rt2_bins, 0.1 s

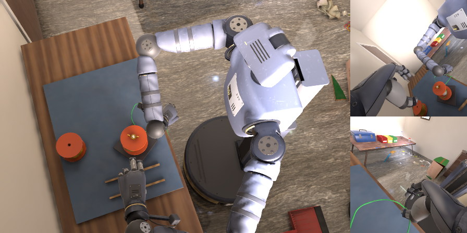R 375 -93 866, 21 -32 -92, -84 -55 1, 33, tips 15 23 124, 24 70 125, 6 71 125, -10 40 66, -21 39 60. L 499 247 1230, 13 -48 -87, 11 88 -47, 55, tips 15 -12 124, 24 -82 125, 7 -82 125, -10 -40 66, -21 -39 60. Base. Camera 429 506 2355, -7 -36 -93, -99 15 1

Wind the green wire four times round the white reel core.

0 129 127 122 126 126 123 168 128 128 128 128 128 128 128 128 128 128 128 128 128 128 128 128 128 128 128 128 128 107 128 128 128 128 128 128 128 128 128 128 128 128 128 128 128 128 128 128
